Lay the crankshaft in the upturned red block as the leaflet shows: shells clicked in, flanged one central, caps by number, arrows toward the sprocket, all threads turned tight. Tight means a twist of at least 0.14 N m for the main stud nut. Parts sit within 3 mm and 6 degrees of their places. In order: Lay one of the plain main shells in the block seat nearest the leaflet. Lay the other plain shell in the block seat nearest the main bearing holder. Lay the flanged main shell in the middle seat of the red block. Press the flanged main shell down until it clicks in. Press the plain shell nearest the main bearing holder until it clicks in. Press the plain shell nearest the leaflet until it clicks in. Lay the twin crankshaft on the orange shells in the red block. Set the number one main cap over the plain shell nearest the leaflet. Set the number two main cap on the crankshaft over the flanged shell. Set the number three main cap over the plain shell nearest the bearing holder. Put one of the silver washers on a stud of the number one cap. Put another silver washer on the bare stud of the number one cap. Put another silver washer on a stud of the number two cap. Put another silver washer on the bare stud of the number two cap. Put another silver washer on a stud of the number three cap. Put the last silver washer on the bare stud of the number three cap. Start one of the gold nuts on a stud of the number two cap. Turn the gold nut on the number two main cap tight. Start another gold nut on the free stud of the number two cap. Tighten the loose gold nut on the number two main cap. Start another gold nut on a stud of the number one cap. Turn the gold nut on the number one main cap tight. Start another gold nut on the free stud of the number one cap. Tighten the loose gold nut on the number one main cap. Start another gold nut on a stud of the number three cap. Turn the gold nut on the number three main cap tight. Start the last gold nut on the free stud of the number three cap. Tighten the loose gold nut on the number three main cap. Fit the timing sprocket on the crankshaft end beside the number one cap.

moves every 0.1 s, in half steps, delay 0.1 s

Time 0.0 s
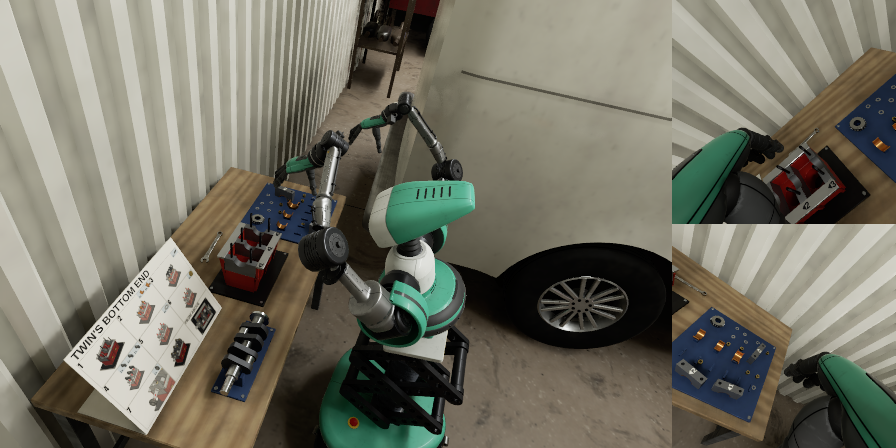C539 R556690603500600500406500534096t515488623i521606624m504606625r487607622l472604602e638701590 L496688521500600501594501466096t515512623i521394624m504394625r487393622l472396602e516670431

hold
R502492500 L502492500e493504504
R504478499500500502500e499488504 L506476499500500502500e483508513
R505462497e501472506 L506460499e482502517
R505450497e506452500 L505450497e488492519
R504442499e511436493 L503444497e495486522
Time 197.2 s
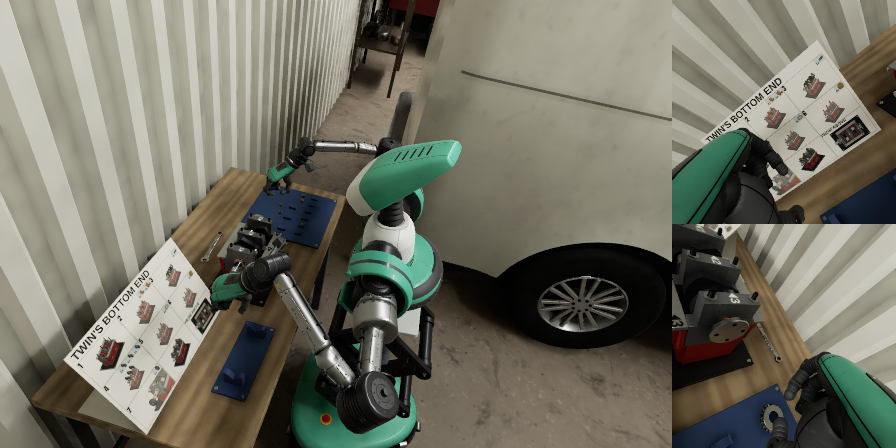C539 R477736570500600500407500463010t518529607i517565608m506543574r490540564l479539559e579694603 L464707413500600500597500476022t515479624i515427625m506457574r490460566l479461560e542691349

R506570597501482502500r500500501
R507570599501482502500
R504570598500482500500
R504570593502482499500
R505572575503484501500e467512500
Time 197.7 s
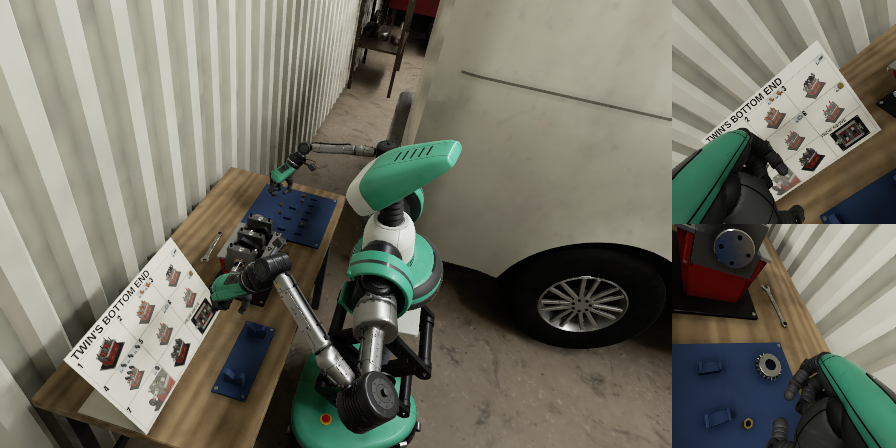C539 R478757600500600499416500446010t518529607i517565608m506543574r490540566l478539559e579697603 L464707413499600500597500476022t515479624i515427625m506457574r490460566l479461560e542691349

R503570554503488501500e469510499
R500558529
R501544511
R501522502
R503506501
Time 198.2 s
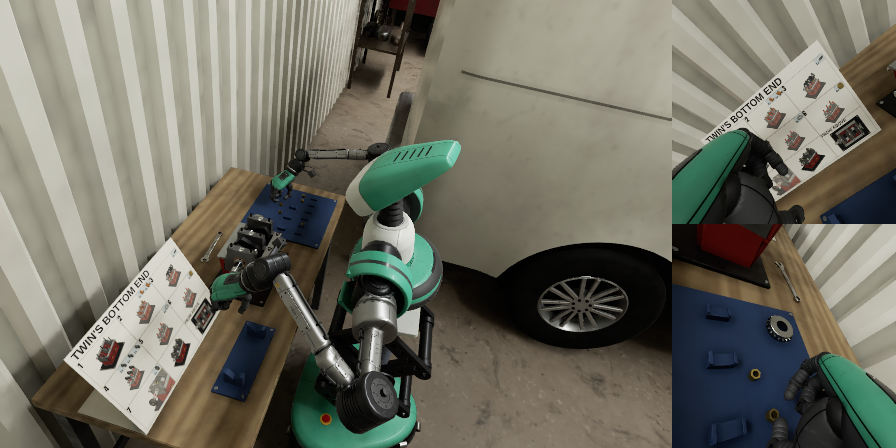C539 R478772610500600500420500440010t518529607i517565608m506543574r490540566l478539559e572700603 L464707413500600500597500476022t515479624i515427625m506457574r490460566l479461560e542692349

R502500499
hold
R500502500500498500500
R500514500
R497526499
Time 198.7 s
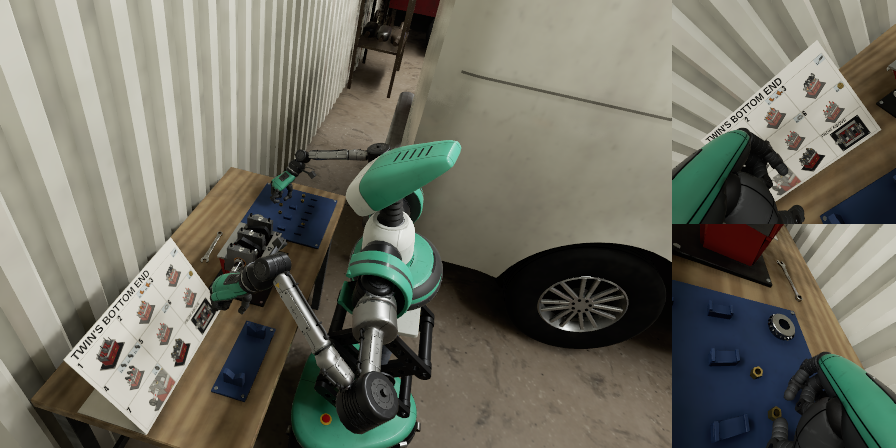C539 R479773610500600500420500439010t518529607i517565608m506543574r490540566l478539559e572701603 L464707413500600500597500476022t515479624i515427625m506457574r490460566l479461560e542692349

R499528498500498500500
R500524500
R500514500
hold
hold
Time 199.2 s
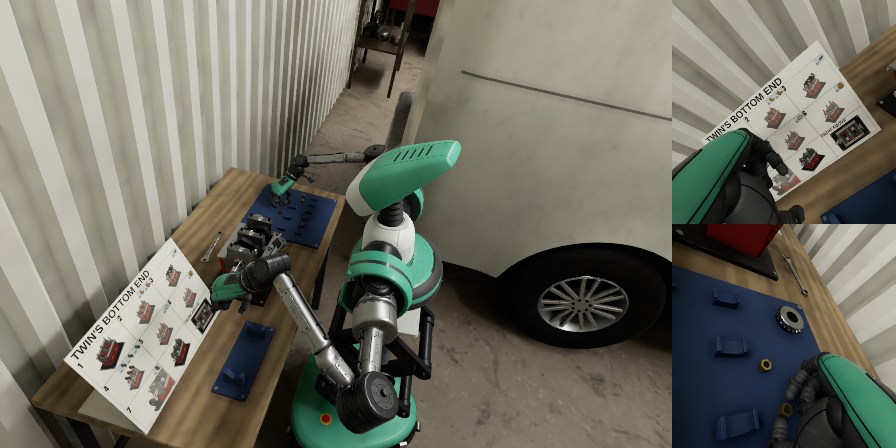C539 R478779610500600500421500439010t518529607i518565607m506543574r490540566l478539559e570703602 L464707413500600500597500476022t515479624i515427625m506457574r490460566l479461560e542692349

Rt500505500i501495501
hold
hold
Rt500502500i500495500
Ri500495500
Rt500497499i500499499
